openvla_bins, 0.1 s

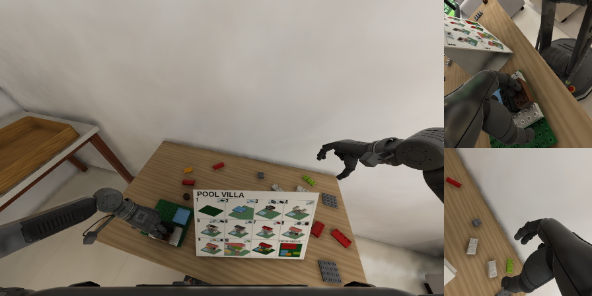R 372 62 506, 0 68 74, -26 -71 65, 69, tips 15 5 125, 24 89 126, 6 89 125, -10 40 66, -22 39 59. L -284 328 592, -9 65 75, -96 -27 11, 72, tips 15 -5 124, 24 -92 126, 5 -92 127, -10 -40 66, -22 -39 59. Base. Head 0 47. Camera 725, 0 -68 -73

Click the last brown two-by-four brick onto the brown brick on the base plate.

128 128 128 128 128 128 182 128 128 128 128 128 128 128 128 128 128 128 128 128 128 128 128 122 121 126 132 123 196 128 128 128 128 130 128 128 129 127 128 128 128 128 128 128 128 128 128 128 128
